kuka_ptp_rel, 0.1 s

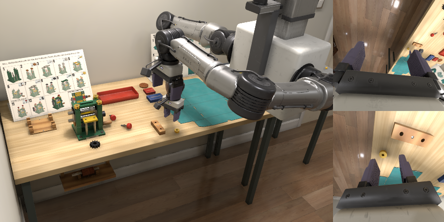R joints 13 88 -71 140 -142 58 49, 178 -373 102, 0 0 -100, 30 -95 0, 44. L joints 103 5 -84 93 103 -96 89, 440 -87 463, 0 0 -100, 0 -100 0, 94. Torso joints 628. Base. Camera 1069 742 1043, -51 -67 -54, -82 57 7

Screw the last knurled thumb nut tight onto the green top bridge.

R: PTP_REL {A1 -0.98, A2 -1.11, A3 -0.81, A4 -0.70, A5 -2.14, A6 -0.24, A7 0.15}
L: PTP_REL {A1 0.00, A2 -0.04, A3 0.00, A4 -0.07, A5 -0.02, A6 0.01, A7 -0.03}
